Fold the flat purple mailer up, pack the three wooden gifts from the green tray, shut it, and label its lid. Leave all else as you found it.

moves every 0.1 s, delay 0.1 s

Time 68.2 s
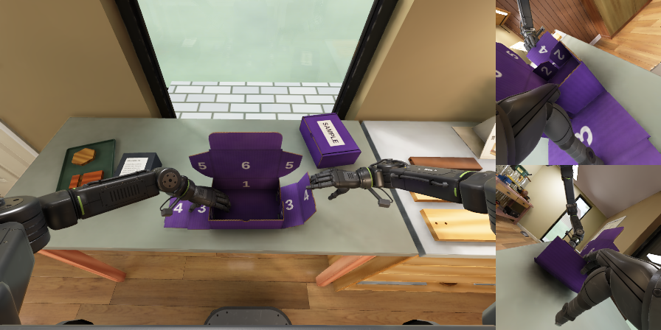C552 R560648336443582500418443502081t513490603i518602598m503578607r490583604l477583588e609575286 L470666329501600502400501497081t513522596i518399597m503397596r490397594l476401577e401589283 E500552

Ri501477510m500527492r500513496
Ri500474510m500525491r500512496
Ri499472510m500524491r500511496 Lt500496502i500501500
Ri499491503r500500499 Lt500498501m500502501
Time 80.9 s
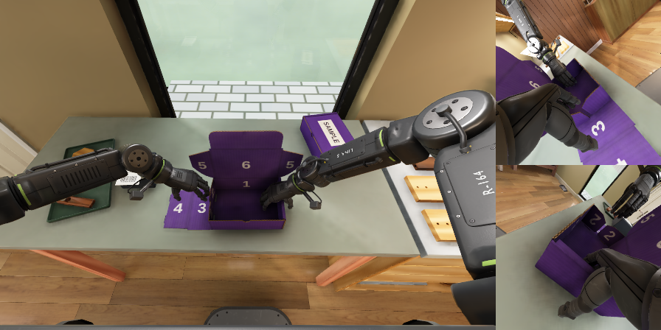C552 R527662330506600500400506501070t513498604i518580605m503581605r490581602l477582589e582557307 L459642327503600500400503497066t513500605i517421607m504422605r490422602l477420590e390576276 E500552

L490544499t500500499i500494498m499500500
L511545499t500503499i501495498m500499500
Rm502500501 L527533499i501494498
L530518499500499500500i500497498e516511514
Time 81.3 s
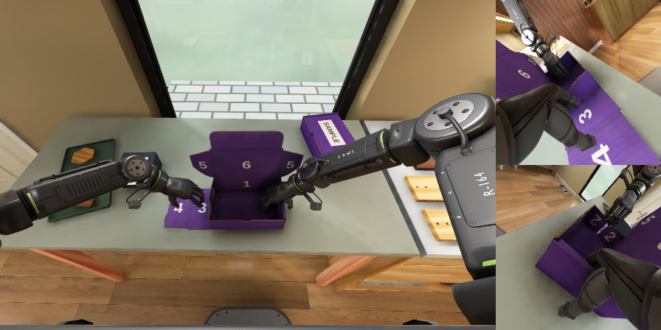C552 R527663330505600501400505501070t513498604i518580605m502581605r490581602l477582589e583558307 L457655327505600500400505497064t513498604i517421607m503422605r490422602l477420590e391581275 E500552

R502504498499500499500 L518506500502496500500i500497498
L500500501504492500500i500497498
Ri499500500 L482498502506486499500t500493501i500495499m500502500l500499500
L468497504508482499500t501478500i500503501m500506500
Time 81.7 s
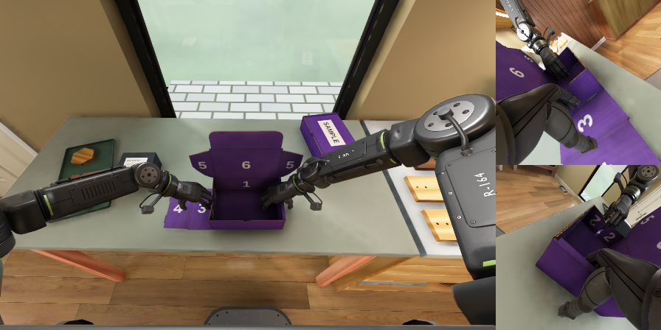C552 R527663330505600500400505501070t513498604i518581605m503581604r490581602l477582589e583558307 L461658328505600502400505492065t513499604i517421607m504422605r490422602l477420590e393583277 E500552

L462496504510479499500t502466496i500511502m500509500l500501500
Rm502500502 L459496505510477499500t499507499i500499499m500498500
L458496505511476499500t499519500i500496498
L459496504510477499500i500495497
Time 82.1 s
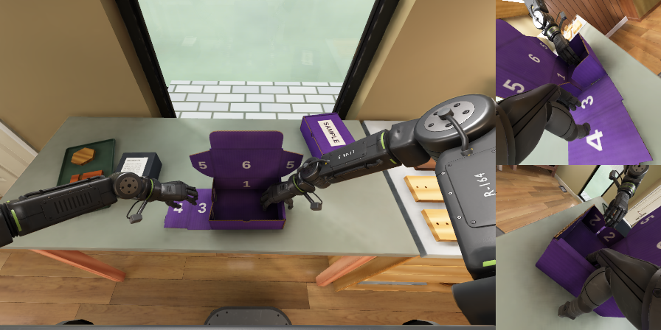C552 R527663330505600500400505501070t513498604i517581605m503581605r490581602l477582589e584558307 L449657330505599513405508471045t513483605i517424607m504426605r490422602l477423591e387580268 E500552

L465497504509480499500
L472497503507484499500
L483498502505490499500
hold
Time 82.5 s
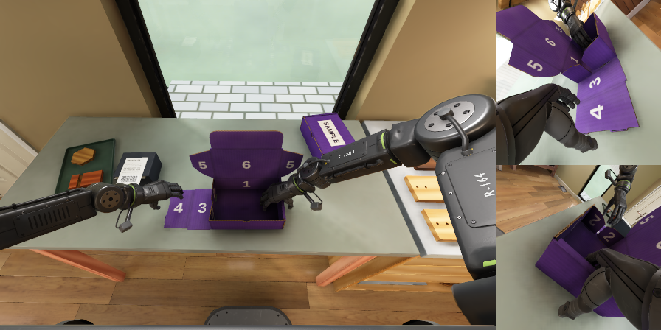C552 R527663330505600501400505501070t513498604i517581605m503581605r490581602l477582589e584558307 L438656332502597523413513452065t513499605i517422605m504422605r490422602l477424591e382576261 E500552

hold
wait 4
L501499499
L502499498
hold
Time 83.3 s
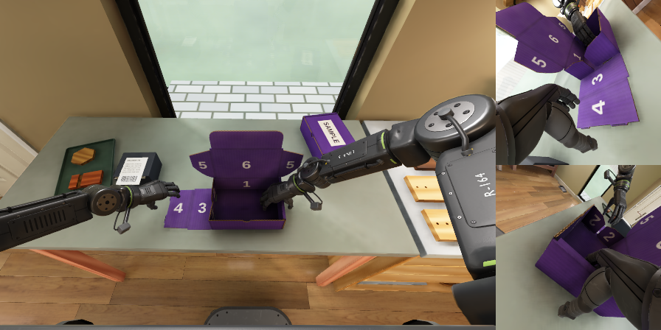C552 R527663330505600501400505501070t513498604i517581605m503581605r490581602l477582589e584558307 L437656332501597525415514450065t513499605i517422605m504422605r490422602l477424591e381575259 E500552

hold
hold
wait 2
Lt500503500i499497500m500510499r500506500l500498499
Lt500507500i497493500m500527487r500527492l501514502
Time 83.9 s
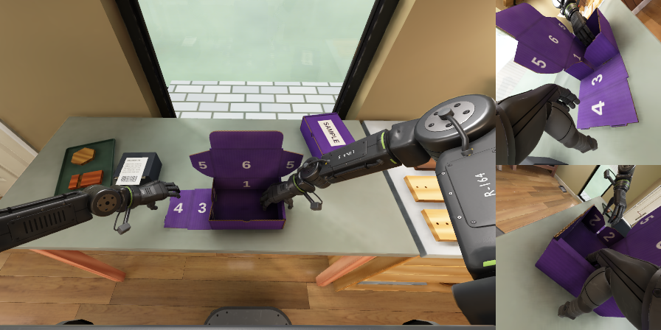C552 R527663330505600501400505501070t513498604i517581605m503581605r490581602l477582589e584558307 L437656332501597525415514450065t513499605i517422605m504422605r490422602l477424591e381575259 E500552

Rm501500502 Lt500509499i496491499m501538468r501542473l504536492
Lt500508499i496493499m502529464r502535458l505543470
Lr502517464l504528459
Lr501503480l500506469
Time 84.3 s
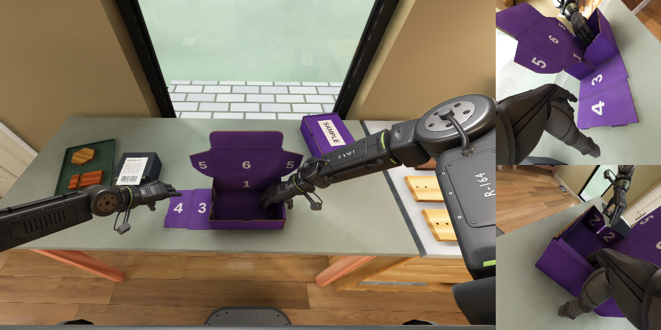C552 R527663330505600501400505501070t513498604i517581605m503581605r490581602l477582589e584558307 L437656332501597525415514450059t512508604i513412604m504460577r491463576l482461584e381575259 E500552

Lm500501494r500500494l500498487
Rm502501501 Lr500500498
Lm500500497r500500499l501500498
Lr500500499
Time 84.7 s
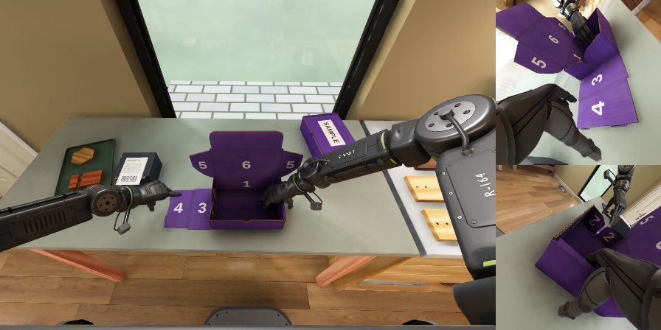C552 R527663330505600501400505501070t513498604i517581605m503581606r490581602l477582589e584558307 L437656332501597525415514450060t513510603i512412604m505464563r492466556l482468553e381575259 E500552

hold
Ll500500499
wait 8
Rm501501501
hold
R501506497 L501500500t500491500i500506501l500499499
R501507498 L501501500t500487496i500511495
R501508498 L501504500t500485490i500512491
L501506500t500488487i500509488
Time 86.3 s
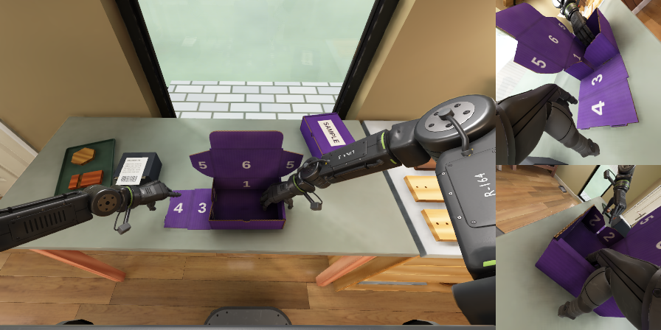C552 R527663331505600501400505501070t513498604i517581605m503581605r490581602l477582589e584558307 L437656332501597525415514450049t513502603i512419606m505463563r492466556l482467550e381575260 E500552

Rm501502501 L501508500t500493492i500507491
L502509500t500492498i501507499m500500499r500500499l500500499
L502509500t500501500i500500498r500500499l500501500
Ri501500500 L502509501t500498499i500502499
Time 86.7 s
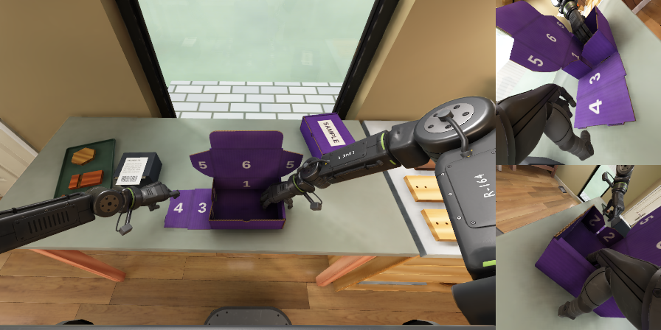C552 R527663331504600501400504501070t513498604i517581605m503580604r490581602l477582589e584559307 L437658332501597525415514450030t513490592i513432594m505463563r492466555l482467550e382577260 E500552

L501509500t501488497i502512495m500500498r500500499l500500499
Rm501502502 L501509500t500499498i500501498m500500501r500500501l500499500
Rm501503502 L501509500500500501500t500492497i501508496m500500499r500500499l500499499
L501509501t500506500i499493500m500500501r500500501l500500501
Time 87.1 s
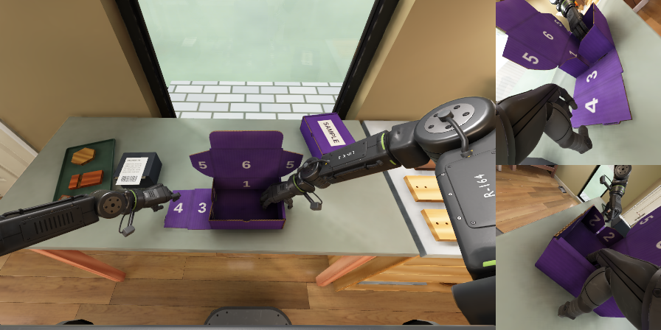C552 R527663331504600501400504501070t513498604i517581605m504580604r490581602l477582589e584559307 L437662332501597525415514450019t513483591i514439591m505463561r492466555l482467549e383579261 E500552

L502509500t500505500e503503506
Rm501503502 L501508500
Rm501503503 L502507500
L503507500
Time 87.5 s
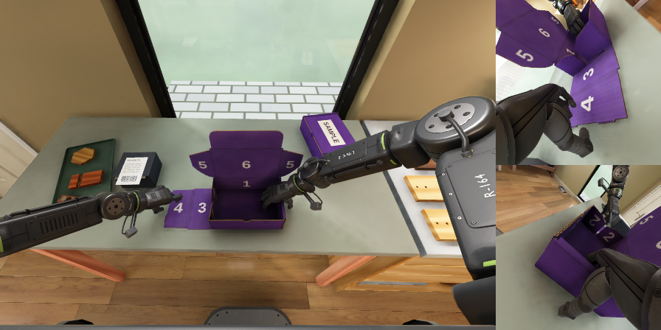C552 R527663331504600501400504501070t513498604i518581605m504580604r490581602l477582589e584559307 L437664332501597525415514450027t513488590i513433591m505463562r492466555l482467550e384580262 E500552

L507506500
L510504500
Rm500504502 L512502500
L512500500
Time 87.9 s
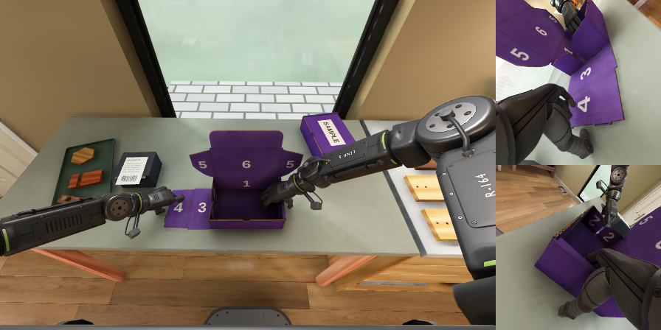C552 R527663331504600501400504501070t513498604i518581605m504580605r490581602l477582589e584559307 L439666332501597525415514450028t513489590i513432591m505463562r492466555l482467550e385581264 E500552

L511500500e503500506
L509500500
L508499500
Rm501506502 L507498500
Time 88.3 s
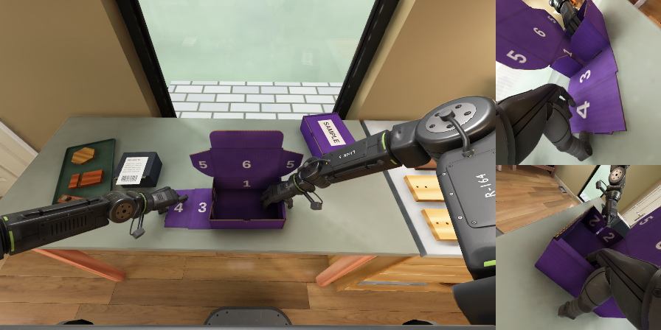C552 R527663331504600501400504501070t513498604i518581605m503580605r490581602l477582589e585559307 L442666333500597525415513450030t511491591i513432591m505463562r492466555l482467550e386581266 E500552

L506495500t503497499
L505493500t504496499
Rt499500500m500507501 L505489500500500499500
L505484500500500497500t505495498
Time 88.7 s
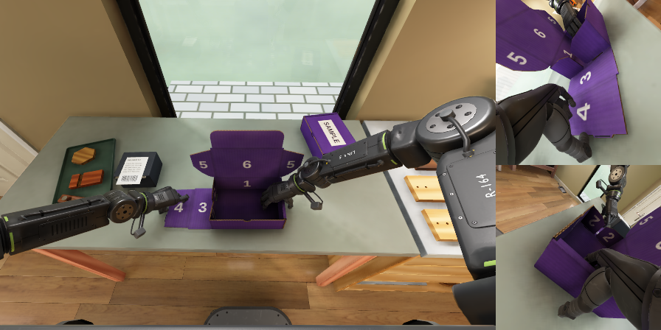C552 R527663331504600501400504501069t513498604i518581605m504579606r490581602l477582589e585559307 L442665332500597525414513450031t510492592i513432591m505463562r492466555l482467550e386581265 E500552

Rm500508501 L507477501500500495500
L508470501500499492500t506494497
L512463500500500489500
Rm500508501 L515459500500500487500t505495497
